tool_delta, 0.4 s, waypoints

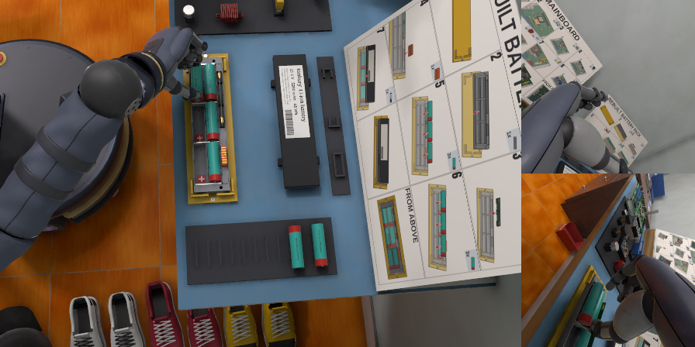R -56 759 388, 54 84 4, -7 0 100, 30, tips 15 15 125, 15 77 126, 6 44 74, -10 40 66, -21 39 60. L -55 460 602, 49 -7 -87, -87 -3 -48, 96, tips 15 12 123, 21 -106 124, 4 -106 125, -13 -107 122, -28 -104 102. Base. Camera 808, 6 96 28, 100 -7 0

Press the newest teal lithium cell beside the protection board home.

R502499503500500500493t500504500i500493499m500500500r500500500l500501500 L500500500 B500500500
